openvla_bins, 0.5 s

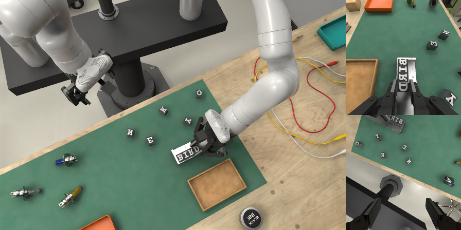R -195 -72 727, 9 33 94, -63 75 -20, 85. L 79 95 837, -52 52 68, -45 -84 30, 25. Camera 1717, 0 -34 -94

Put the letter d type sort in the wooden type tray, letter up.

128 128 128 128 128 128 255 131 138 99 128 128 128 45
